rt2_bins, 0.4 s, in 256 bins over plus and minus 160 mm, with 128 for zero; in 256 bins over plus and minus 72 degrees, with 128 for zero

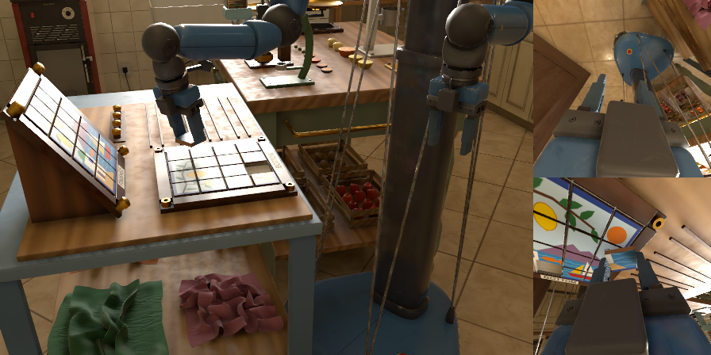R 457 -262 954, -25 -5 -97, 16 -99 1, 49. L 191 223 995, -1 0 -100, 0 -100 0, 56. Base. Camera 1085 626 1399, -62 -63 -46, -71 70 -1

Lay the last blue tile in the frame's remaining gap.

0 107 214 126 128 128 87 132 128 128 128 128 128 128 102 128 128 128
